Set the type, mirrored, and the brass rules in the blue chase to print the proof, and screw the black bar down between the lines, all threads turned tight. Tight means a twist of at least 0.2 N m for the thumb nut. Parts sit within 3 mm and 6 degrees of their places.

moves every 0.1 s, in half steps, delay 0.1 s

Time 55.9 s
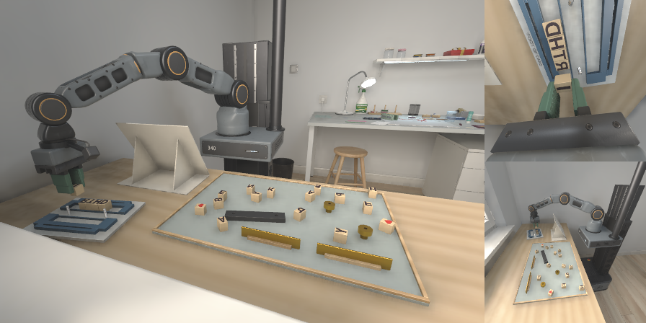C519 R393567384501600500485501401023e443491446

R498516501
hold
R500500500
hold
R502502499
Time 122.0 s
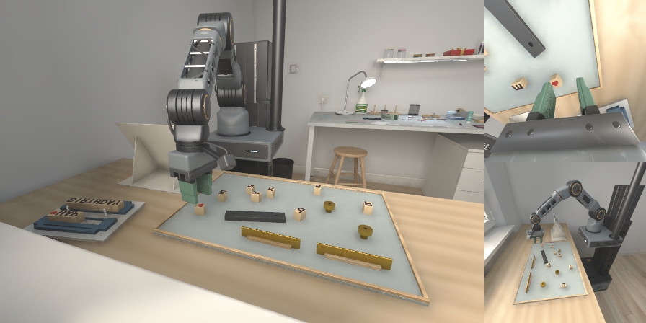C519 R482565371500600501446500416038e487468441

R625500506499522498500
R622498506500520497500
R621500507502518499500
R615502506500518500500
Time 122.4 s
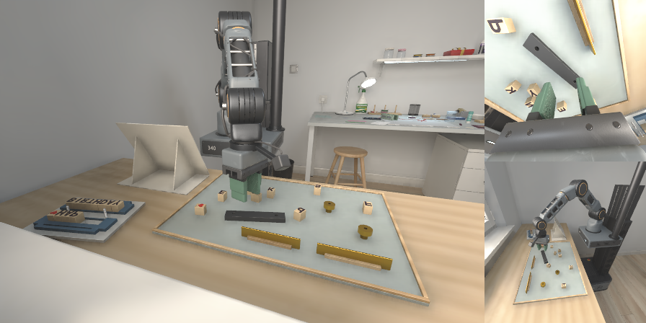C519 R510565372500600501434500425038e500468442

R604502504500514500500
R585508505500510497500
R567518504500508497500
R544526503500506500500
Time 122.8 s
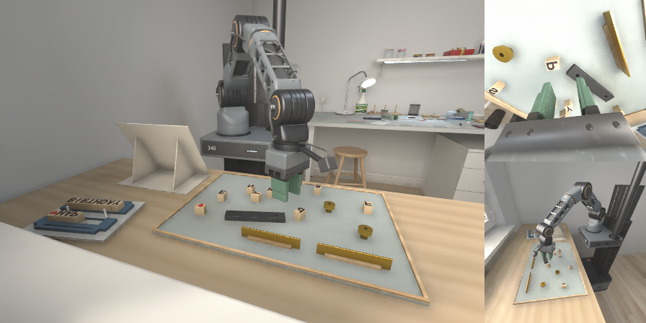C519 R529567373500600501427501432038e509472442

R520528500
R504522499
R500510500
hold
